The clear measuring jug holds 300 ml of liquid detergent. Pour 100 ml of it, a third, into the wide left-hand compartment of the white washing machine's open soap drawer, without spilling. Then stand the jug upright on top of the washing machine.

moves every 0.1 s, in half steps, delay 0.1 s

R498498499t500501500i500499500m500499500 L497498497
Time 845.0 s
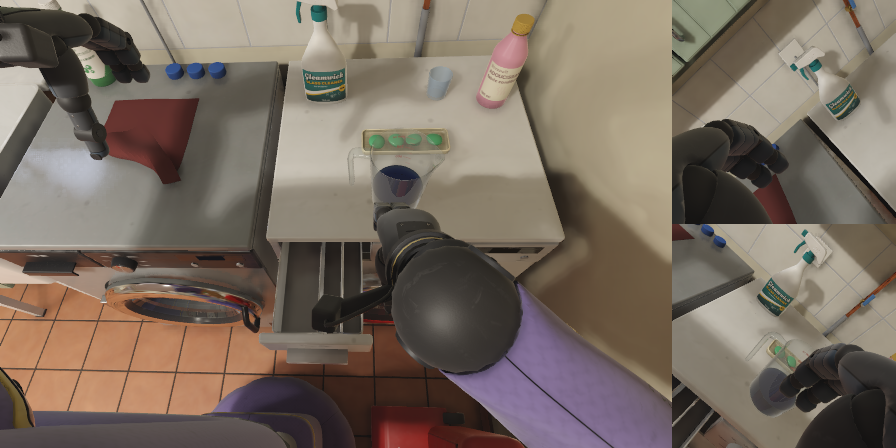C561 R512594288500600500501500600082t517489604i526592607m507592607e567562214 L444557316500600500499500400083t517511604i526408607m507408607e367524289

R499500504500504500500t500511501i500488500m500488500
R498502517500510500500
R500506539500520500500t500515501i500489500m500489500
R500512562500532500500t500513500i500489500m500489500
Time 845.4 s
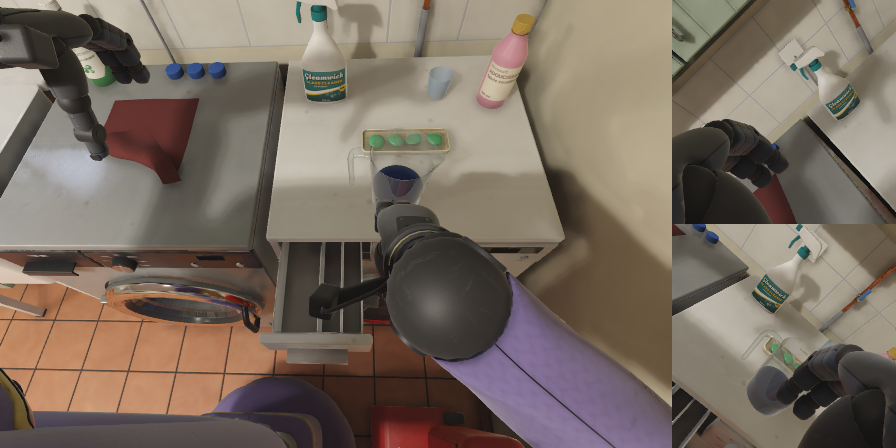C561 R512595291500600500506500600067t517499605i526582607m507582607e566564215 L444557316500600500499500400083t517511604i526408607m507408607e367524289

R500516577500540500500t500513500i500488500m500488500
R499516583501544498500t500511500i500488500m500488500
R500516585501544498500t500505500i500495500m500495500
R498518587502544499500t500503500i500495500m500495500
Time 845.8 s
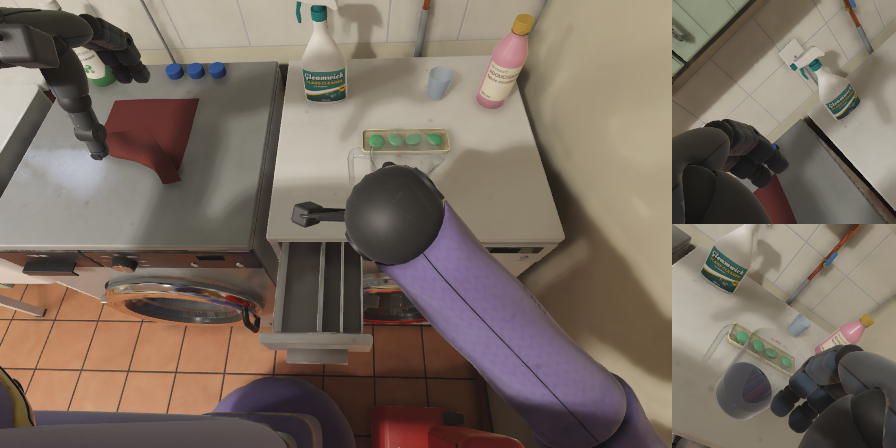C561 R512599308500600500535500594040t517513606i526569607m507569607e554578230 L444558316500600500499500400083t517511604i526408607m507408607e367524289

R501522591502544499500t500499500i500499500m500499500
R502524595499544498500t500506499i500493498m500496499
R501526591499540498500t500499500i500499500m500499500
R501528581502530499500t501510499i500492498m500495499
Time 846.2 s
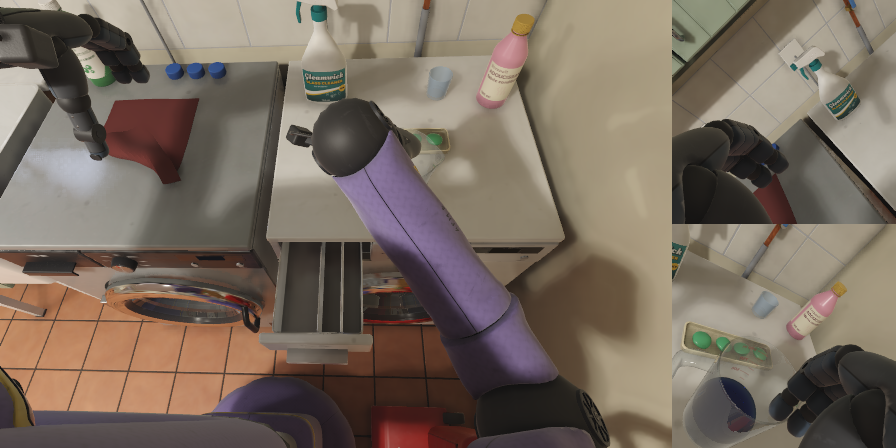C561 R513604329500600499563501577034t517515605i526565606m507565606e539583247 L444557316500600500499500400083t517511604i526408607m507408607e367524289

R502524562504520499500t500501500i500499500m500500501
R502516539502512499500t500499500i500501500 L499496496
R501508518502506499500i500502501m500502501
hold
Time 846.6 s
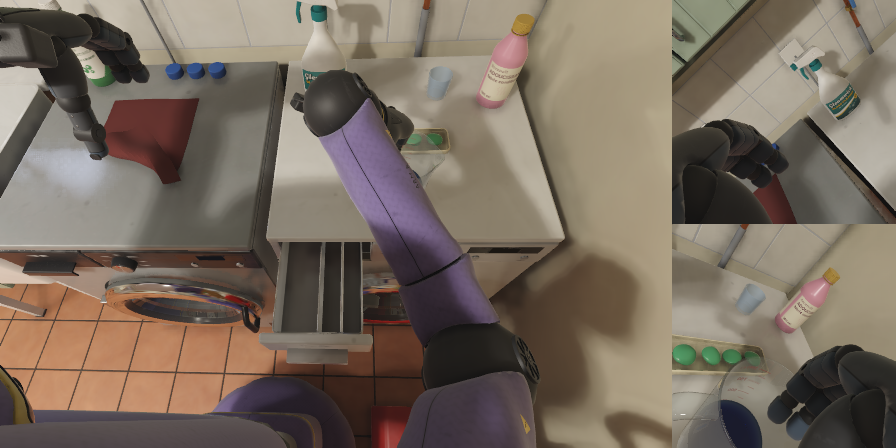C561 R513609341500600499573500568031t517517605i526564606m507564606e528583257 L444557316500600500499500400083t517511604i526408607m507408607e367524289

Rt500499500
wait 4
R499496496
hold
hold
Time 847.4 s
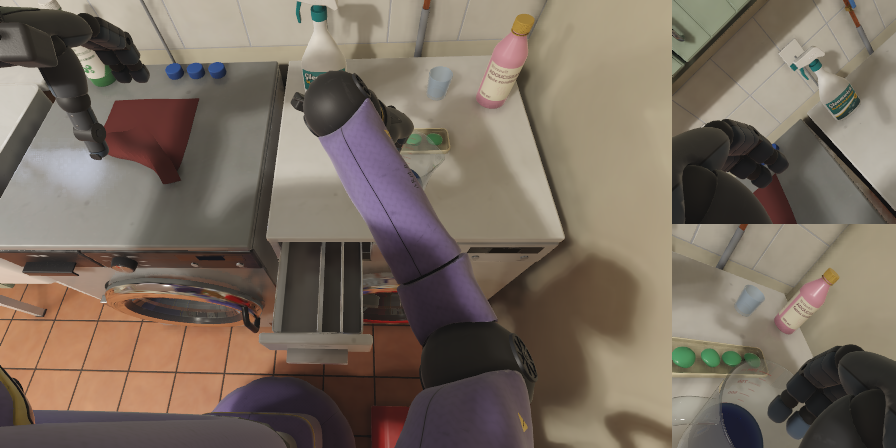C561 R513609341500600500574500568033t517516605i526564607m507564607e528583257 L444557316500600500499500400083t517511604i526408607m507408607e367524289

Rt500501501i500498500m500498500
R497506497t500505501i500494500m500494500
R499516496
R499526496t500506500i500494500m500494500e501502498
R499530496t500506500i500494500m500494500
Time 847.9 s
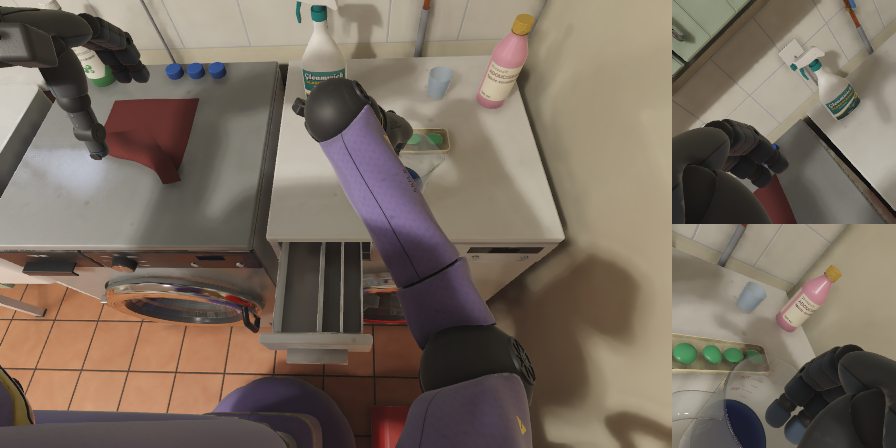C561 R513612341500600500574500568024t517519606i526559607m507559607e528583257 L444557316500600500499500400083t517511604i526408607m507408607e367524289

R499530496t500506500i500494500m500494500
R499530496i500494500m500494500
R499522496t500506500i500494500m500494500
R499516498t500506500i500494500m500494500
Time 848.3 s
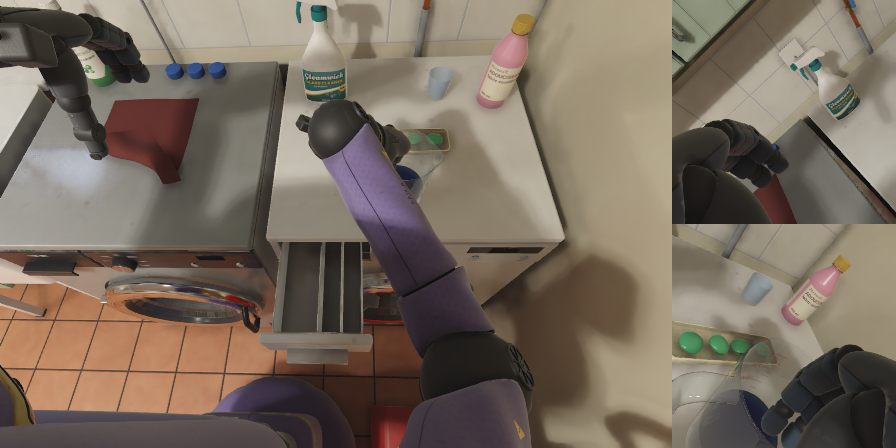C561 R513619341500600500574500568011t517525606i526552607m507552607e528585255 L444557316500600500499500400083t517511604i526408607m507408607e367524289

R498510499t500506499i500499499m500494499
R497508497t500507499m500500499
R497504497t500506499
R497502497t500501500i500499500m500499500
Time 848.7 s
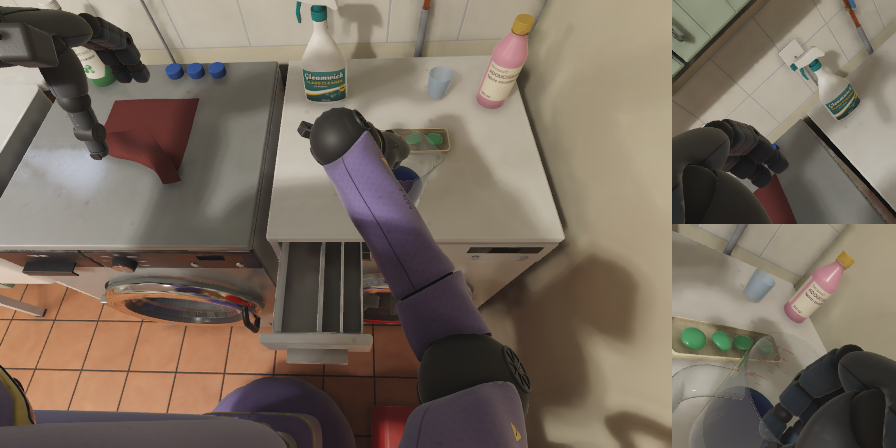C561 R513622341500600500574500568002t517532606i526550606m507550606e527585254 L444557316500600500499500400083t517511604i526408607m507408607e367524289

Rt500505498i500492498m500494499
Rt501511495i500487495m500491497
R501500496500494500500t502516493i500486494m500492497
R502500493500488500500t502517493i500488494
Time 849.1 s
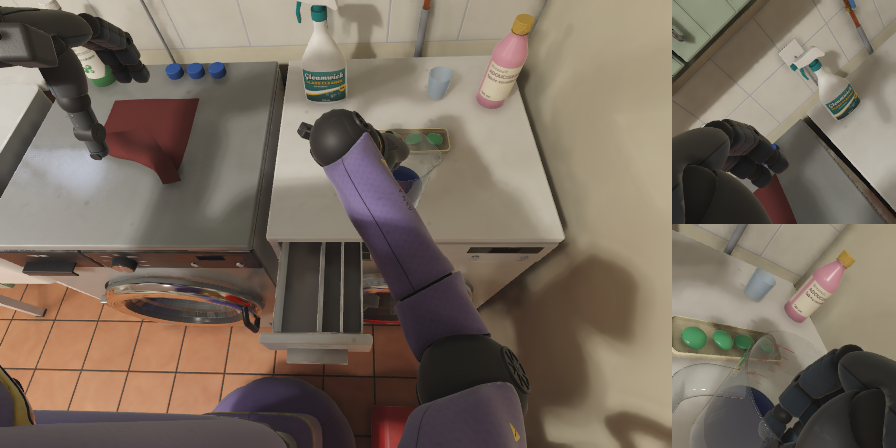C561 R513622341500600500573500568000t517533605i526548606m507548606e527586254 L444557316500600500499500400083t517511604i526408607m507408607e367524289

R507500488500476500500
R512500484500464500500
R521500484498456501500
R523500486498450501500 L499498498
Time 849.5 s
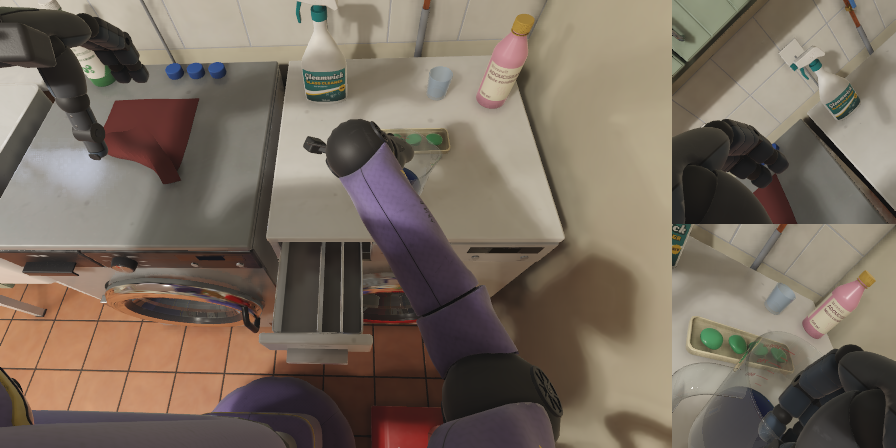C561 R515622339500600501558500581000t517533605i526547606m507547606e532585250 L444557316500600500499500400083t517511604i526408607m507408607e367524289

R526500487500448500500
R526500487500448500500
R526500489500446500500
R527500493500446500500
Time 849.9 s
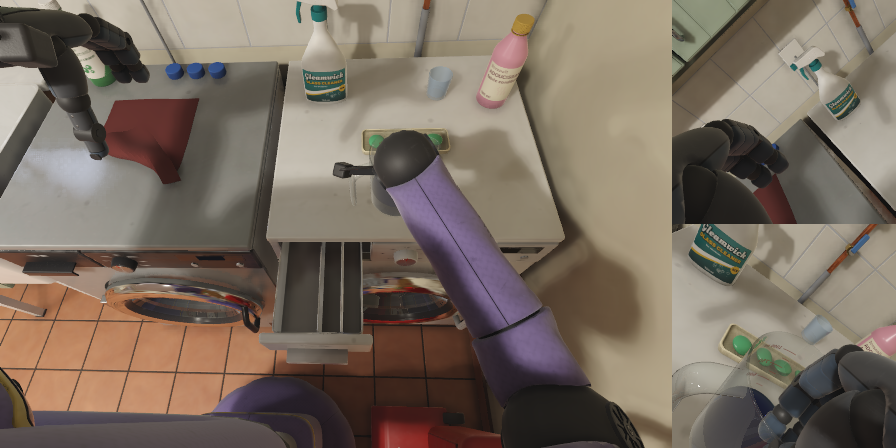C561 R520622337500600500524500597000t517533605i526547606m507547606e543582244 L444557316500600500499500400083t517511604i526408607m507408607e367524289

R528500495499446498500
R528500497499446498500
R527500501500446500500
R526500503500448500500
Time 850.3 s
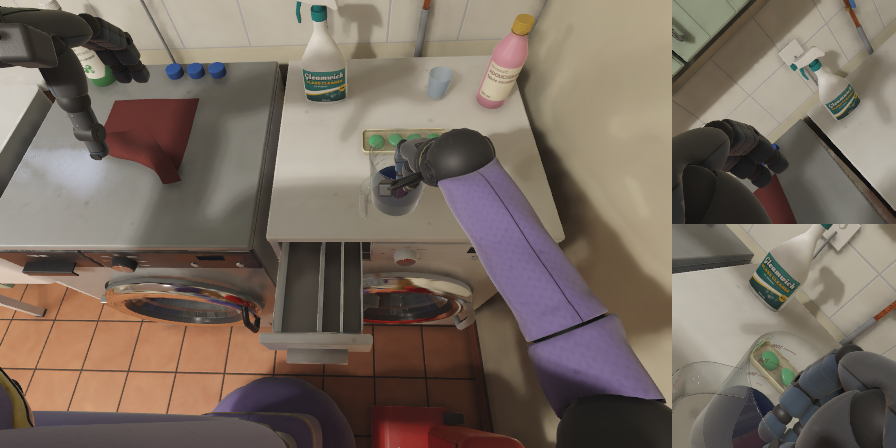C561 R526622336500600500484500599000t517533605i526547606m507547606e551575242 L444557316500600500499500400083t517511604i526408607m507408607e367524289

R524498504500454500500
R520498505500460500500
R514498505500470500500
R505498503500480500500
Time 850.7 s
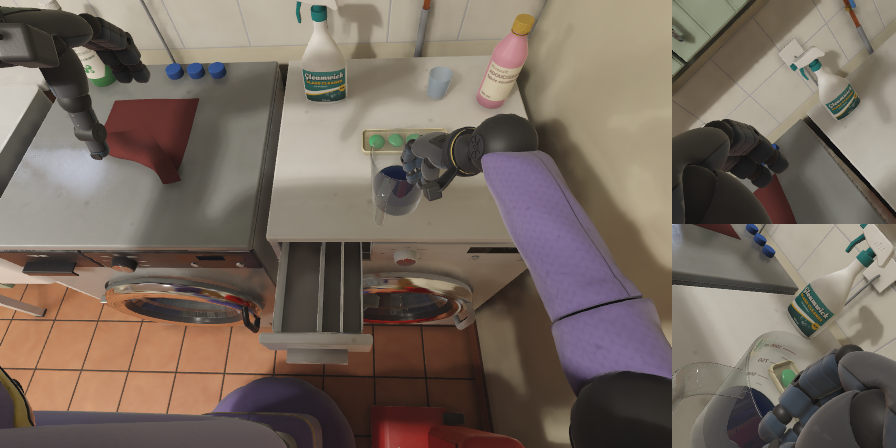C561 R530622338500600500454500589000t517533605i526547606m507547606e552571245 L444557316500600500499500400083t517511604i526408607m507408607e367524289

hold
R499498498
hold
hold
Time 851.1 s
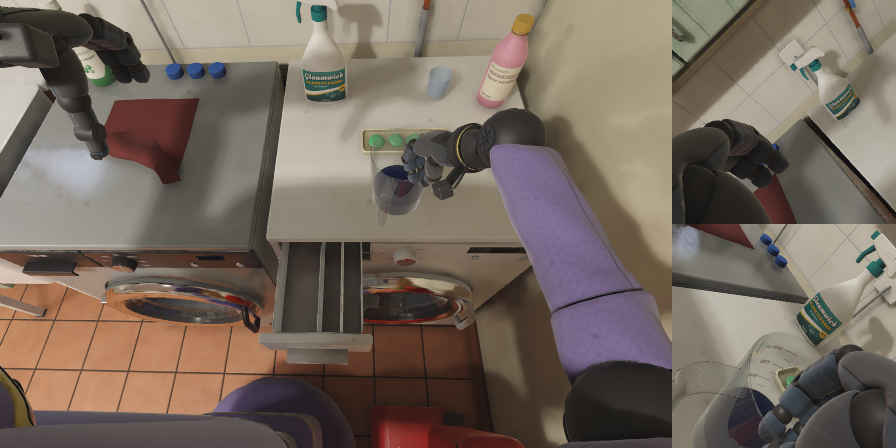C561 R531622338499600500449500586000t517533605i526547606m507547606e551571246 L444557316500600500499500400083t517511604i526408607m507408607e367524289

Rt500509497i500494497m500497499
R499496498499498498500t501500500i500501500m500501500
Rt500498500i500502500m500502500
R499492498500500500500t500496500i500504500m500504500
R499478498501504504500t499489500i500511500m500510500
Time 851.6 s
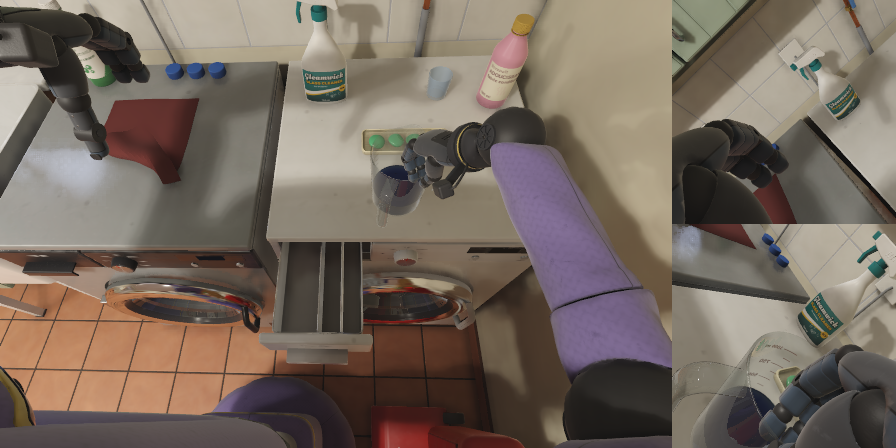C561 R531622338500600500449500586002t518531606i526549606m507549606e551571247 L444557316500600500499500400083t517511604i526408607m507408607e367524289

R499464496501506510500t499483500i500517500m500513500
R496456486502512522500t500487500i500513500m500512500
R496456476502518532500m500507500e525490469
R498468468502522537500t500498500
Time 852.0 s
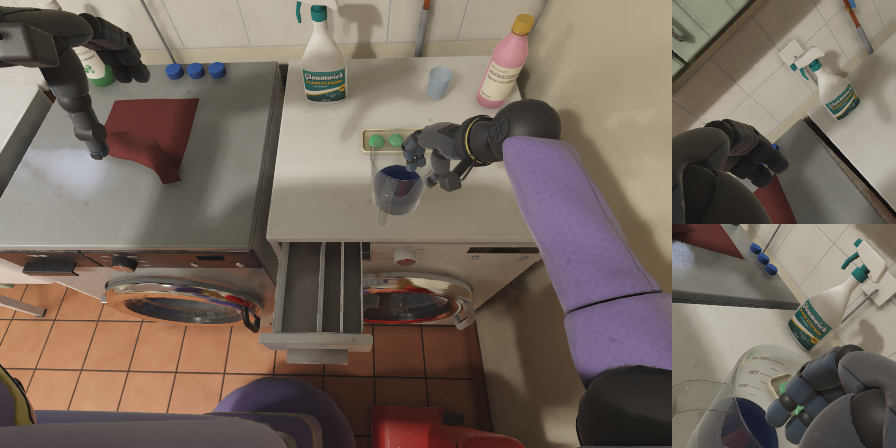C561 R531616337491600500453496588028t517518606i526562606m507562606e553570244 L444557316500600500499500400083t517511604i526408607m507408607e367524289

R498482461500524539500i500501500
R496494455501524541500
R498494455501522541500
R501496456501522541500
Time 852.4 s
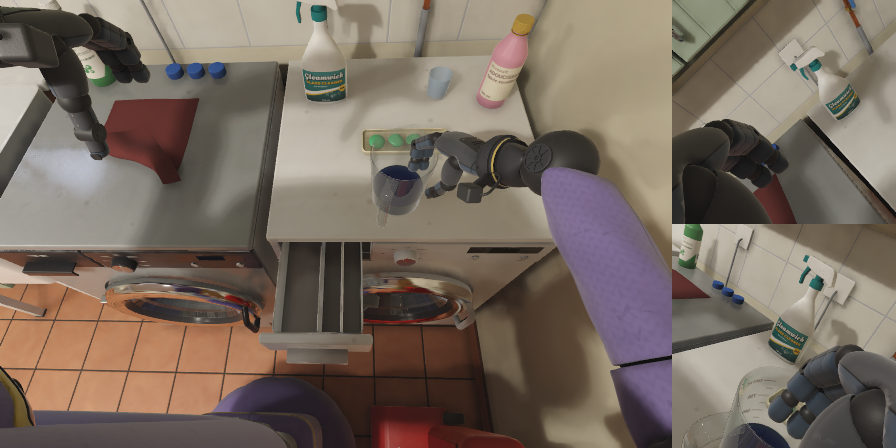C561 R530612330464593504472485595033t517516606i526565606m507565606e559569233 L444557316500600500499500400083t517511604i526408607m507408607e367524289

R501498456503524541500
R503502456503524541500
R505502455501522541500
R505502457501522541500
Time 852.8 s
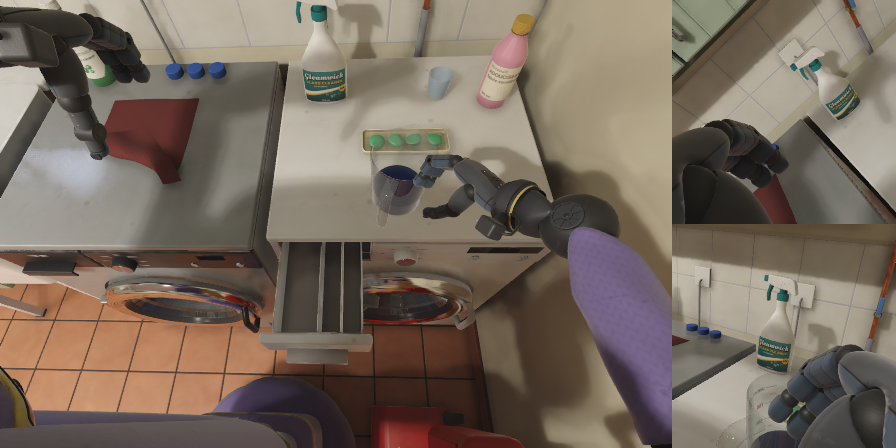C561 R530612321439578514495479598033t517516606i526565606m507565606e561572220 L444557316500600500499500400083t517511604i526408607m507408607e367524289

R506504461500522539500
R505506465500524539500
R504510468501524541500
R503516472501522541500
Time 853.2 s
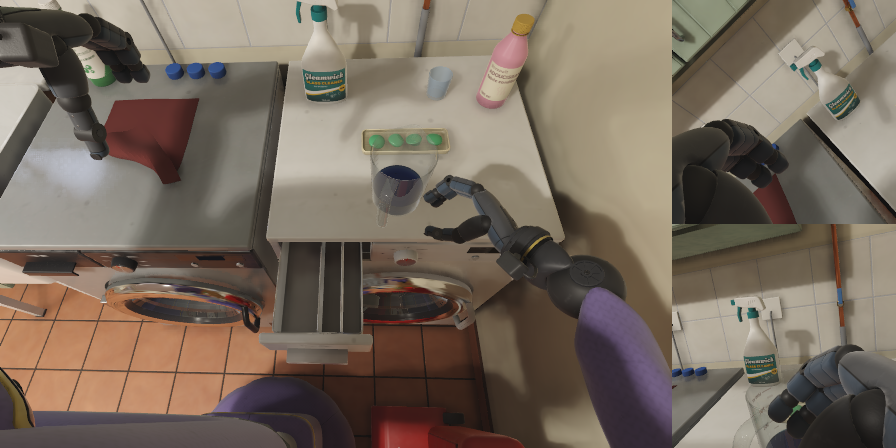C561 R532612313422557526518481597033t517516606i526565606m507565606e557578208 L444557316500600500499500400083t517511604i526408607m507408607e367524289

R501524481502522539500
R490540501502522539500
R478554520502522537500
R471560537500518531500
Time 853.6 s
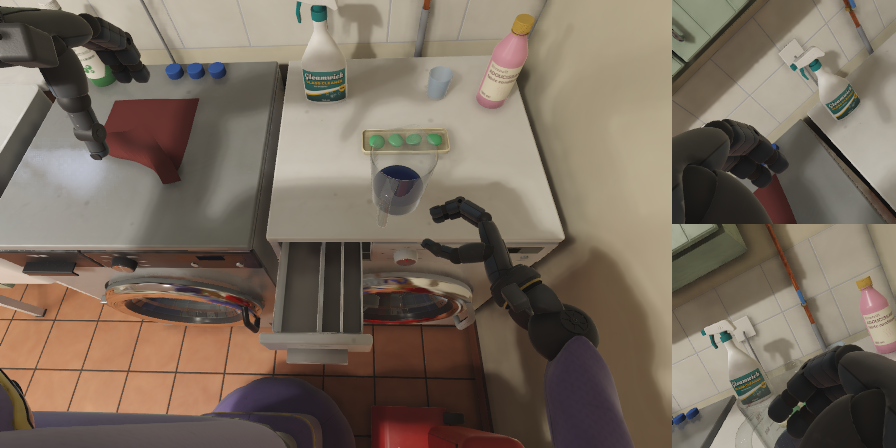C561 R532618310414531540538489592033t517516606i526565606m507565606e546590202 L444557316500600500499500400083t517511604i526408607m507408607e367524289

R468560542500514523500
R472544534500508515500
R480526520500504508500e477512531
R491510506
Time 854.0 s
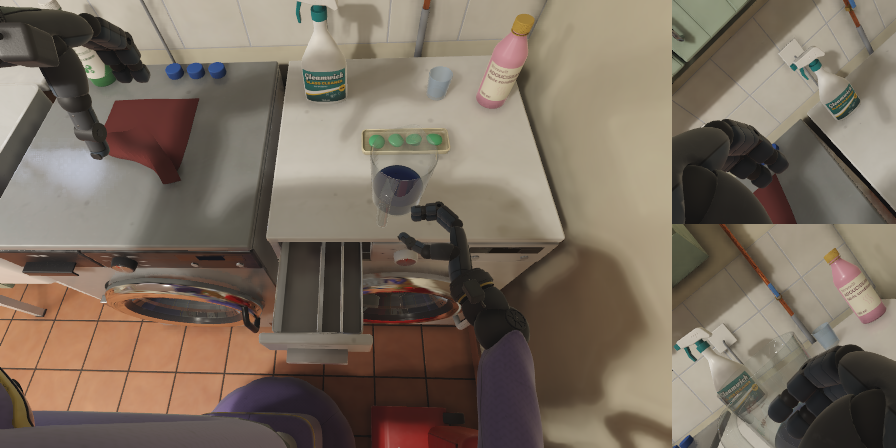C561 R526629319414515549549497587033t517516606i526565606m507565606e532599212 L444557316500600500499500400083t517511604i526408607m507408607e367524289

R496502501500502500500
hold
hold
R492498502500502500500
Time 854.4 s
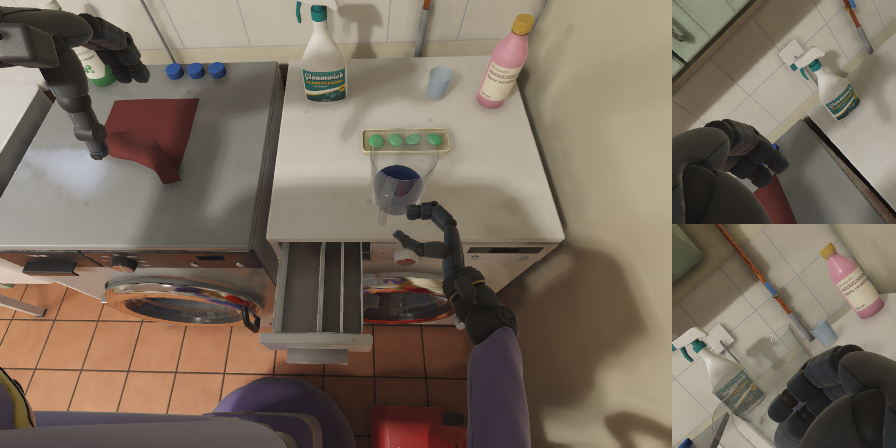C561 R525631320415514550550498586033t517516606i526565606m507565606e531600213 L444557316500600500499500400083t517511604i526408607m507408607e367524289

R484498509
R472500518500504500500
R465502524500506500500
R464502522
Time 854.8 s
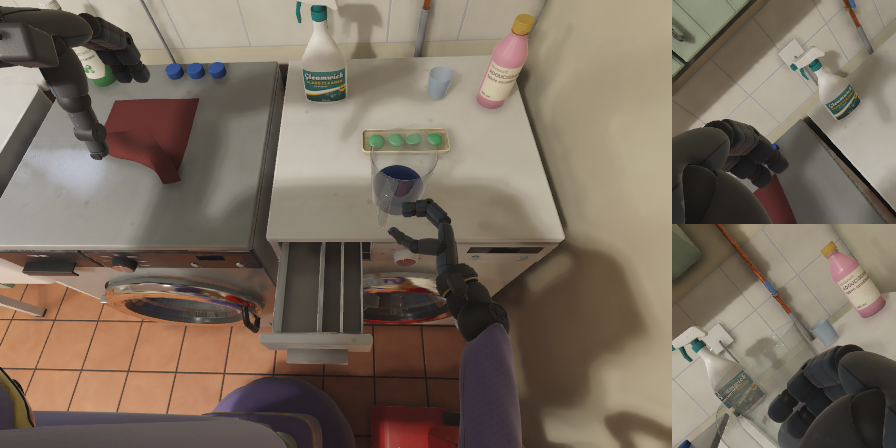C561 R523632323415514552552498586033t517516606i526565606m507565606e529601215 L444557316500600500499500400083t517511604i526408607m507408607e367524289

R470500518
R478500512
R485500506
hold
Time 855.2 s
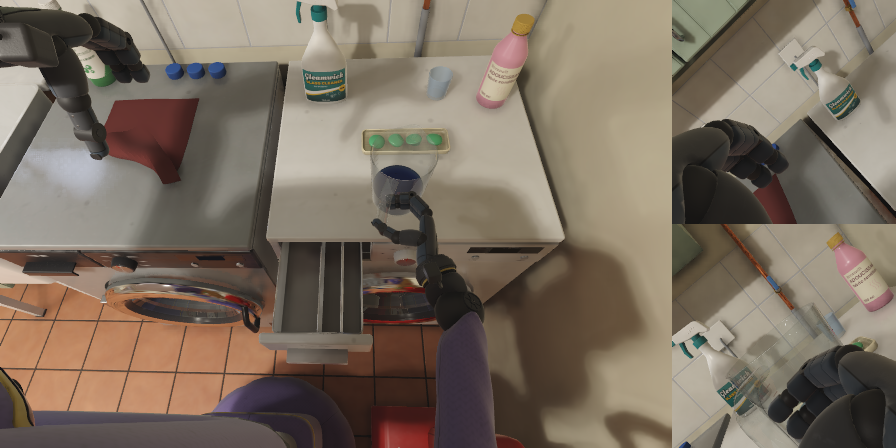C561 R516632327416513553553498585033t517516606i526565606m507565606e525602218 L444557316500600500499500400083t517511604i526408607m507408607e367524289

hold
hold
Rt500505500i500495500m500495500
hold
Rt500505500i500495500m500495500
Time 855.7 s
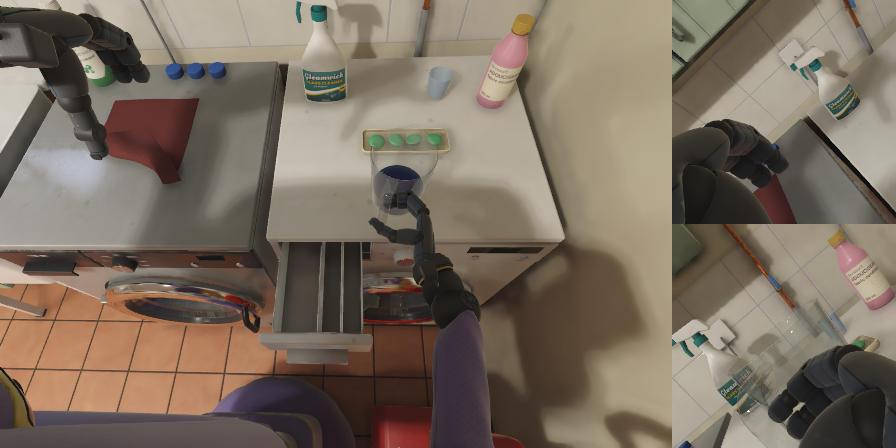C561 R516633327416514553553498585032t517516606i526564606m507564606e525602218 L444557316500600500499500400083t517511604i526408607m507408607e367524289

Rt500504500i500495500m500495500
Rt500504500i500495500m500495500
Rt500504500i500495500m500495500
Rt500504500i500495500m500495500
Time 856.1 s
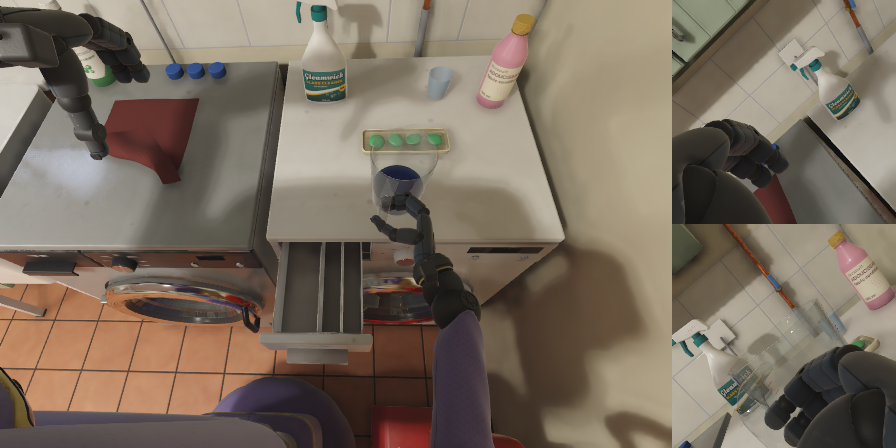C561 R516633327416514553553498585019t517522606i526557606m507557606e525602218 L444557316500600500499500400083t517511604i526408607m507408607e367524289

Rt500504500i500495500m500501500
Rt500505500i500495500m500501500
Rt500505500i500495500
Rt500505500
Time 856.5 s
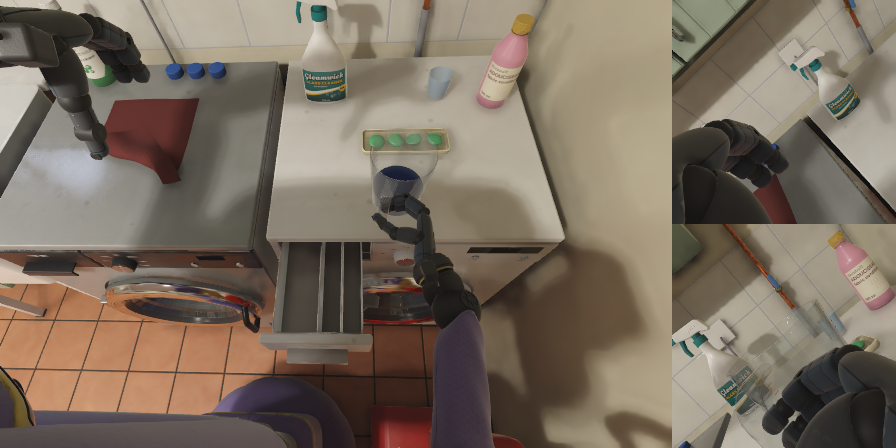C561 R516633327416514553553498585012t517527606i526554607m507554607e525602218 L444557316500600500499500400083t517511604i526408607m507408607e367524289

Rt499505500i500494500
Rt499505500
Rt499500500
Ri500493499
Rt501508497i500494497m500496498
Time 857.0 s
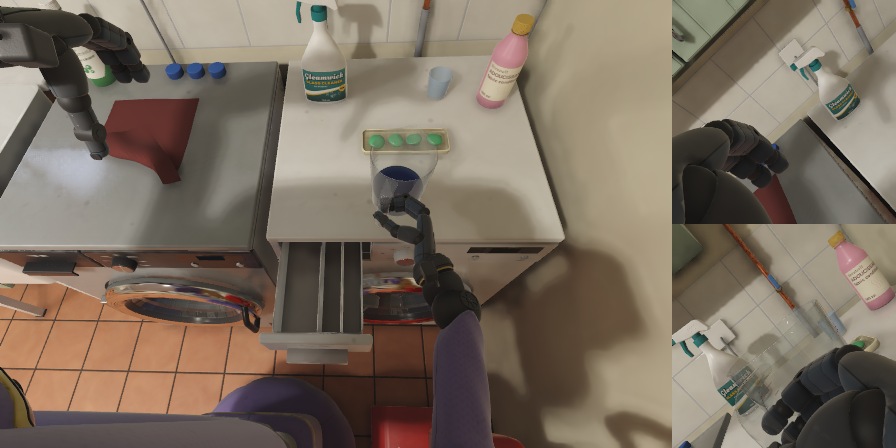C561 R516633327416514553553498585008t517530606i526554607m507554607e525602218 L444557316500600500499500400083t517511604i526408607m507408607e367524289

Rt502520492i500487494m500492497
Rt504530486i500480490m500489495
Rt504531484i500479489m500488495
hold
Rt504529485
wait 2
R499490498502500499500
R497480497503500497500
